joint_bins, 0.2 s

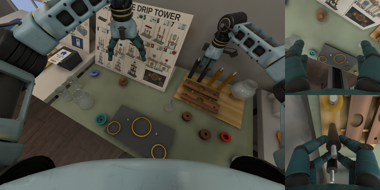R joints 79 46 -75 67 -100 94 50, 576 -336 859, 0 0 -100, -87 50 0, 18, tips 19 -16 130, 19 19 131, -19 5 127, -19 -5 127. L joints 92 20 -70 83 -91 111 -27, 493 60 1003, 0 0 -100, 0 -100 0, 112, tips 19 66 131, 19 -66 131, -19 -66 131, -19 66 131. Torso joints 611. Base. Head 0 58. Camera 123 -1 1296, 53 0 -85, 0 -100 0

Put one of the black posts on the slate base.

133 128 130 129 129 134 129 7 128 128 128 128 128 128 128 128 128 128 128 128 128 128 128 128 128 128 128 255 128 128 128 128 128 128 128 128 128 128 128 128 128 128 128 128 128 128
